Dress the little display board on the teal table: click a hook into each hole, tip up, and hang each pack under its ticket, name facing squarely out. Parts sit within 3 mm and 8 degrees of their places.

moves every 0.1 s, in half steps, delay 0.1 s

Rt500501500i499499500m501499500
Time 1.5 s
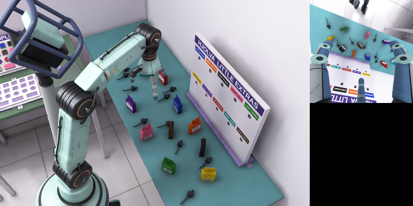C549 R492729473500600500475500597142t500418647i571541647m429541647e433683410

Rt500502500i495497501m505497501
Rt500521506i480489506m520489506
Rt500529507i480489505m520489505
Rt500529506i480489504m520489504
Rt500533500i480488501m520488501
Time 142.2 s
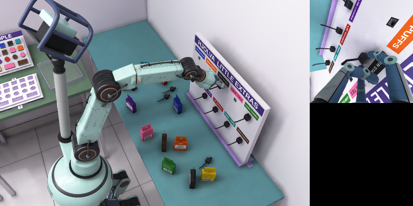C549 R571763500562573529566432531040t500528602i524513647m475513647e449714455

Ri501501500
hold
R493496497
R485494494
R472490488
R461486482
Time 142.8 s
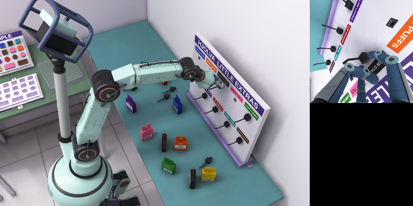C549 R570763499562573529566432531040t500528602i525514647m475514647e447713455

R442486466499496504500
R430494450495492509500
R435518431494490511500
R452546418492490513500
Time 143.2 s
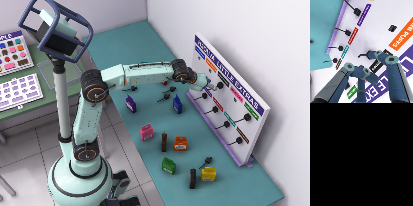C549 R560760494560574529566433533040t500528602i525514647m475514647e436709451

R473572413492490515500
R489586415492490515500
R500596419492490513500
R509600426492490511500
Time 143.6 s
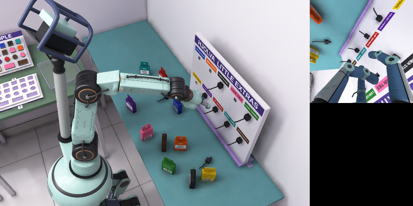C549 R550774474549582530570442543041t500528602i525514647m475514647e433708449

R516606431492490511500
R521608436492490511500
R524608442491492509500
R526610446491492509500
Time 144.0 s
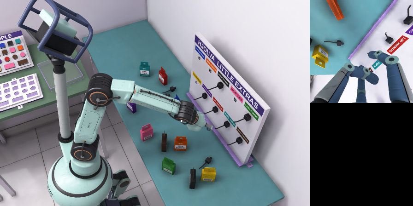C549 R553797458540587529571451551040t500528603i525514647m475514647e446712447

R529610449491492509500
R529612453491492509500
R525608462491492509500
R520598471491492509500
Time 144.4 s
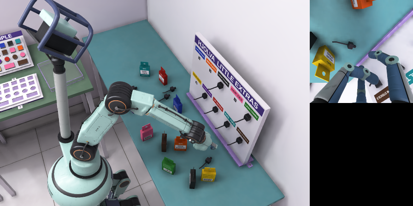C549 R559822447532591526570459558041t500528602i525514647m475514647e464721444

R513572482493494505500
R505546491496496503500
R500522498
hold
